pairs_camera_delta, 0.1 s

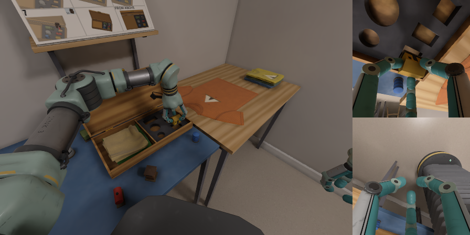R 409 179 352, 0 76 65, -70 46 -54, 23, tips 0 -20 147, 17 9 146, -17 9 146. L -6 -2 683, 12 69 71, -19 -69 70, 36, tips 0 26 146, 21 -12 146, -23 -14 146. Base. Head 15 40. Camera 525, 0 -76 -64

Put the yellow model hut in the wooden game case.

R: position x=+0 y=+0 z=+0 grip=+1 thumb thumb_x=+0 thumb_y=+0 thumb_z=+0 index index_x=+0 index_y=+0 index_z=+0 middle middle_x=-1 middle_y=+1 middle_z=+0 | L: position x=+5 y=+6 z=+9 rotation rx=+0.4 ry=+0.3 rz=+0.0 grip=-15 thumb thumb_x=+0 thumb_y=-8 thumb_z=-3 index index_x=-2 index_y=+2 index_z=-1 middle middle_x=+8 middle_y=+8 middle_z=-4 | base forward=+0 left=+0 turn_left=+0.0
